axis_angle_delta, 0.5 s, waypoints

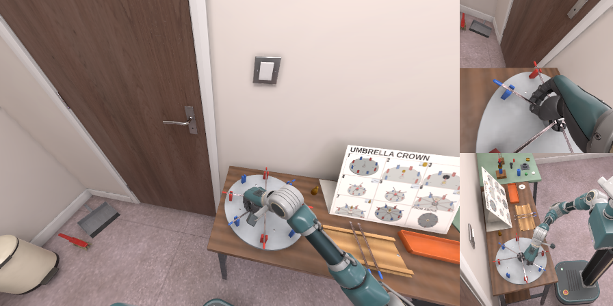R 445 54 63, 0 1 -100, 60 80 0, 0, tips 16 40 124, 24 55 125, 7 55 125, -10 43 56, -22 42 51. Base. Camera 132 26 638, 70 26 -67, 34 -94 0

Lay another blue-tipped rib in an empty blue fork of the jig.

position: 0.0 0.0 0.0; rotation: -0.71 -0.28 0.65 0.8; gripper: 0.8; thumb: 0.0 -0.5 0.0; index: 0.0 0.5 0.0; middle: 0.0 0.5 0.0; ring: 0.0 0.0 0.0; little: 0.0 0.0 0.0
base: 0.0 0.0 0.0
